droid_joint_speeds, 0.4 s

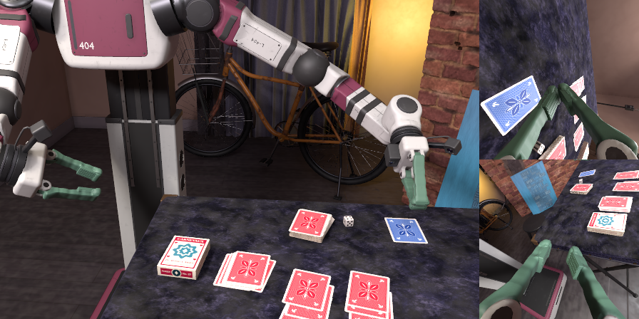R joints 47 -1 41 -115 103 -68, 434 65 118, -45 76 -46, 84 20 -50, 26. L joints -10 62 41 -31 43 -6, 370 659 75, 84 3 -54, 54 2 84, 0. Torso joints 753. Camera 1128 398 481, -91 -9 -40, -9 100 0

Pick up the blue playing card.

[-0.49, -0.01, 0.01, 0.45, -0.22, 0.78, 0.74, 0.00, 0.00, 0.00, 0.00, 0.00, 0.00, 1.00, 0.000]
